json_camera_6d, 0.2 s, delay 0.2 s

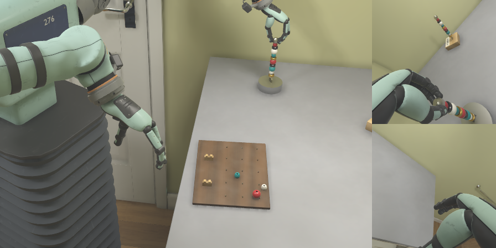R -84 49 885, -1 80 60, 84 33 -44, 81, tips 13 -10 103, 18 89 104, 3 90 105. L 280 -265 1525, -1 80 60, -99 -11 13, 10, tips 14 -28 104, 20 -51 105, 5 -51 105. Base. Camera 875, 0 -80 -60
{"right": {"position": [-0.084, 0.049, 0.885], "rotation": [0.547, -0.497, 0.674, 0.837, 0.331, -0.435], "gripper": 0.081, "thumb": [0.013, -0.010, 0.103], "index": [0.018, 0.089, 0.104], "middle": [0.003, 0.090, 0.105]}, "left": {"position": [0.280, -0.265, 1.525], "rotation": [-0.165, 0.592, -0.789, -0.986, -0.108, 0.125], "gripper": 0.010, "thumb": [0.014, -0.028, 0.104], "index": [0.020, -0.051, 0.105], "middle": [0.005, -0.051, 0.105]}, "base": [0.000, 0.000, 0.000]}

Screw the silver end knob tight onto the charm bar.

{"right": {"position": [-0.084, 0.049, 0.885], "rotation": [0.547, -0.496, 0.674, 0.837, 0.331, -0.436], "gripper": 0.081, "thumb": [0.013, -0.010, 0.103], "index": [0.018, 0.089, 0.104], "middle": [0.003, 0.090, 0.105]}, "left": {"position": [0.280, -0.262, 1.528], "rotation": [-0.594, 0.480, -0.646, -0.805, -0.358, 0.474], "gripper": 0.000, "thumb": [0.012, -0.043, 0.099], "index": [0.019, -0.044, 0.102], "middle": [0.005, -0.044, 0.102]}, "base": [0.000, 0.000, 0.000]}
